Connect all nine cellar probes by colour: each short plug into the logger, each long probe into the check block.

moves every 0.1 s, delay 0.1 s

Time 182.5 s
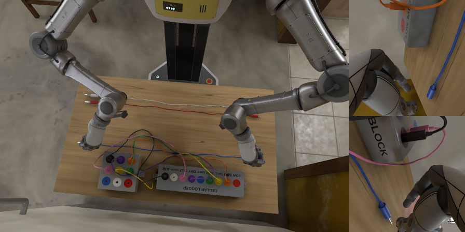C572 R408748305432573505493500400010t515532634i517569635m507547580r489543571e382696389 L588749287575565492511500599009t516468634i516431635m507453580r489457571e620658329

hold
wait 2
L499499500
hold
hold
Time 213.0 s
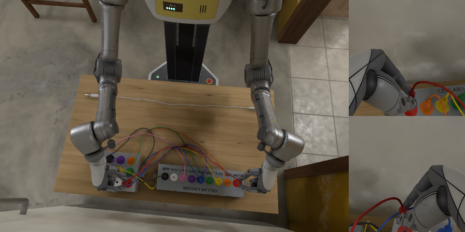C572 R453728262555582484473500404003t516537635i517564636m507548570r489545562e433722375 L564737262443582496493500600000t516462635i517438636m507452569r489454562e588728371

L499499501
hold
hold
hold
R501504500t501511497i501488496e497499500 L500504501t503490497i502510497m500500501r500501501
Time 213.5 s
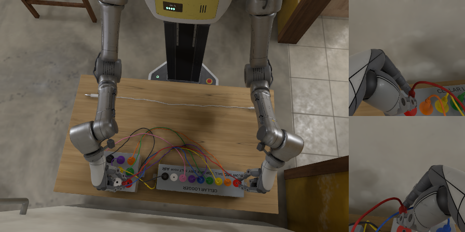C572 R453728262555582484473500404002t516537635i517564636m507548570r489545563e433722376 L564737262443582496493500600000t516462635i517438636m507452569r489454562e588728371

R503508500t502516495i502484494e495499501 L501508501t503485495i502515495
R502507500t502517495i503482494m500500499r500501499e496499501 L501510501t504484494i503516494m500500499r500500499
R500503501t502517495r500501498 L501508501t503484495i503517494
R500502503t502517494m500500498 L500506501m500499498r500499498
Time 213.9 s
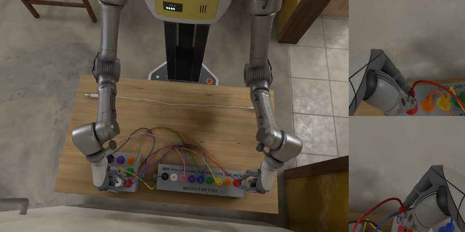C572 R454730261555582484473500404002t516538635i518563636m507548569r489546562e432722376 L564741261443582496493500600000t517461634i517439636m507452569r489454562e588728372

R500504504t502518494 L500504502
R500505504t502518494 L500504502
R499505502t502517494 L500503502
R499504501t502517494
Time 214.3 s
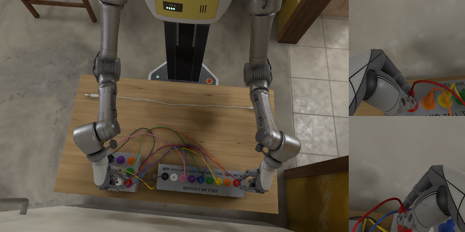C572 R454732262555582484473500404002t516538635i518563637m507548568r489546561e432723378 L564743262443582496493500600000t517461635i517439636m507451568r489454560e587729373

R500503501t502517494 L500499501
Rt502517494 Lt504482494i503518493
Rt502517494 Lt504484495i503516494
Rt502517494
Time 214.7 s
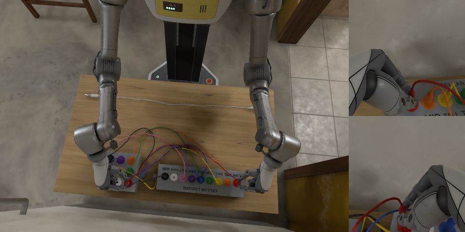C572 R454734262555582484473500404002t516538635i518563637m507548568r489546561e432723378 L564743262443582496493500600000t517461635i517439636m507451568r489454560e587729373

Rt502517494
Rt502517495
R499501501t502517495
R499505502t502517495 L500502501
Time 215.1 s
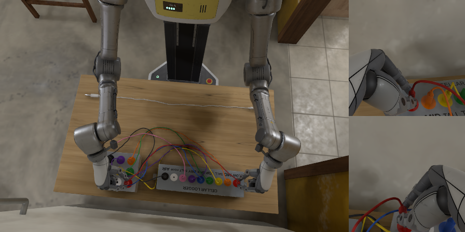C572 R454734262555582484473500404002t516538635i518563637m507548568r489546561e432723378 L564743262443582496493500600000t517461635i518439636m507451568r489454560e587729373

R499508502t502518494 L500504501
R499509502t502518494 L499506502t504482494i502518493
R499510502t502521493i502479492 L499506501t504479492i502521491
Rt503524491i503476490 Lt505476491i503524490
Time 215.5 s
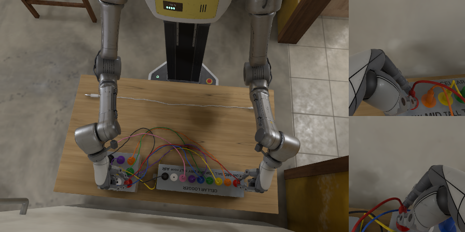C572 R453737263555582484473499404002t516538635i518563637m507548568r489546561e432724379 L564744262443582495493501600000t517461635i518439636m507451568r489454560e587729374

Rt503527490i505473489 L500502501t505473489i505526488
Rt503529488i505471487 Lt506471487i506529486
Rt504532486i504468484 Lt506468485i506532484
Rt504533485i506466483 Lt505471487i505529486
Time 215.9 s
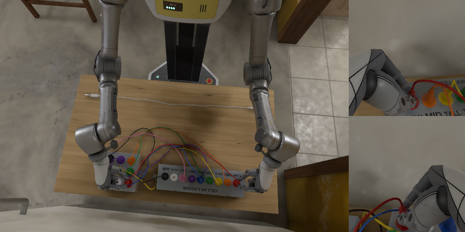C572 R453737263555582484473499404001t516538635i518563636m507548568r489546561e432724380 L564745262443582495493501600000t517460634i517439636m507451568r489454560e587729374

R500501501t503528488i504472486m500500501r500500501 L499500501t502487496i502514495
R500499500t501513495i502487494m500497504r500498505 L499498501t500501500i501500500
R501498500502500505500t500498499i499502498m500497508r500499506 L498497501501500495500t500501500i500499500
R502497500504500512500t499495500i498505500m499501509r500497508 L496497501501500487500t500501500
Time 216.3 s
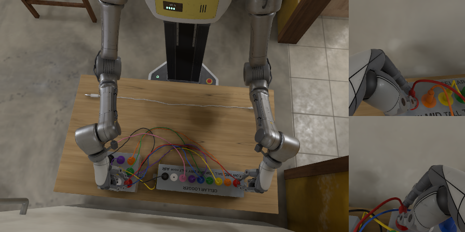C572 R453737263554582484473500404001t516538634i518563636m507546571r489545564e432724379 L564744262444582496493500600002t516462635i517438636m507451568r489454560e587729373

R503496501505500517500t499495500i498505500m499501508r500499507 L495497501501500482500i500500499
R503497501505500518500t499496500i498504500m500501504 L494497501502500481500t500501500i500499500
R502498501503500513500t500499500i500501500m500500502 L495497501501500486500t499505499i499494499m500501502r500501502
Rm500500501 L497498501m500499504r500502505
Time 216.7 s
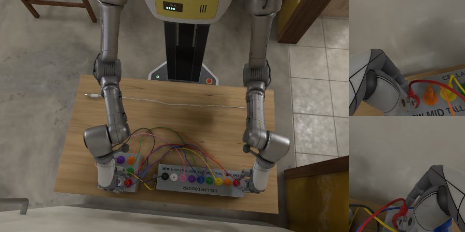C572 R454737263534594490473500404009t516532634i516569635m507547579r489544572e433722375 L563744262465594497493500600004t516464635i517436636m507451568r489454560e586728371

Lt499503500i499497500m500500505r500501506
Lt500499500m500503506r500501506
Li500502500m500502507r500501506
L500500501
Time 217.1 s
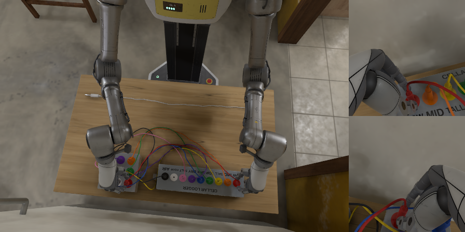C572 R453737263532594491473500404009t516533634i517568636m507547580r489544572e433721374 L563744262468595497493500600008t516467634i517432636m507453575r489456567e586728371

Rt500501500i499499500 Lt500500501i500503499m500499504r500501503
R501499500t501504500i500495500 L500500501t500497501i500505500r500500501
Rt501505500i500494500 Lt501496500i501505500
R500499501t501505500i501494500 Lt501494500i501505500
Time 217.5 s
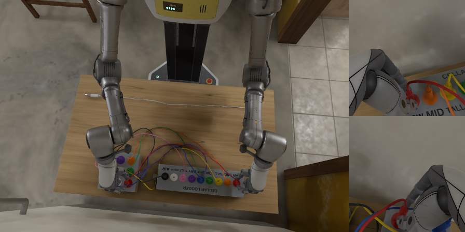C572 R454737262532594491473500404005t516535634i517566636m507547580r489544572e433721374 L563744262468595497493500600004t516465635i517436636m507453580r489457571e586728371

Rt500502499i500496499 Lt501494500i500501500
Rt502519493i504480492m500500498r500500498 Lt501489496i502511496
Rt504534485i507466483m500500496r500500497 Lt503475489i505526488m500500497r500500497
Rt505541479i508460476r500500497 Lt505463480i508539478
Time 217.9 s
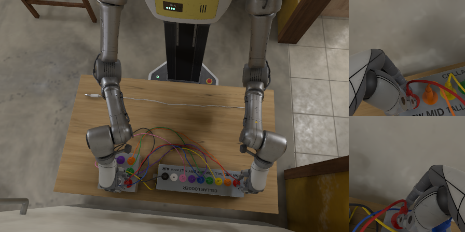C572 R454737262532594491473500404001t516537634i518562636m507547579r489544571e433721374 L563744262468595497493500600000t517461635i517438636m507453580r489456571e586728371

Rt505541480m500500497r500500497 Lt505461479i508539477m500500496r500500497
R500502502t505540479i508461477m500500497r500500497 L500501502t505462479m500500497r500500497
R500507502t505540479m500500497r500500497 L501504502t504462480m500500497r500500497
R500512502t505540479i508460477m500500497r500500497 L501508502t504463480m500500497r500500497
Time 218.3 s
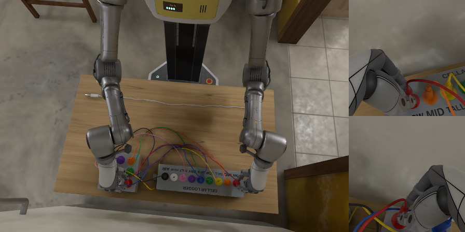C572 R454737262532594490473499404000t517539634i517563636m507547575r489544567e433721374 L563745262468595497493501600000t517459633i518438635m507453575r489456567e586728371

R500516502t505539480m500500497r500501497 L501511502t505463480i508539477m500500497r500499497
R500520502t505539480m500500497r500501497 L500514502t505463480m500500497r500499497
R500520501t505539480m500500497r500501497 L500514501t504464481m500500497r500499497
R500515502t505539480m500500497 L501513502t505463480m500500497
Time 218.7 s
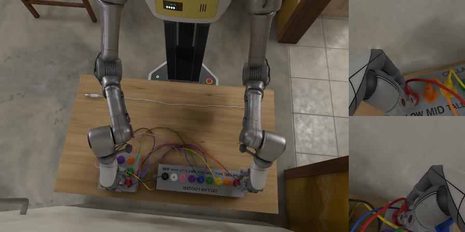C572 R454740263532594490473499404000t517539634i517563636m507547571r489545563e433722375 L563746262467594496493502600000t517459633i517438635m507452571r489455563e586728372

Rt505539480m500501497r500501498 Lt505463480m500500497r500499498
Rt505538480 Lt505463480m500499498
Rt505538480m500501499r500501499 Lt505463480r500498499
Rt505538480 Lt505463480
R500509500t505538480 L500508501t505463480
R500502499t505538480 L500502500t505463480
